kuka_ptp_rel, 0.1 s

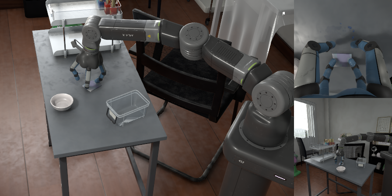R joints -71 -81 -112 40 108 -75 -12, 15 -712 21, -3 -15 -99, -52 85 -11, 59, tips 0 -37 147, 37 0 147, -3 38 147, -41 0 147. Camera 1128 57 1061, -70 -31 -64, -46 88 7

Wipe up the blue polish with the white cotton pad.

PTP_REL {A1 1.14, A2 0.13, A3 0.22, A4 0.70, A5 -0.40, A6 0.76, A7 -0.62}
GRIP(63.1)
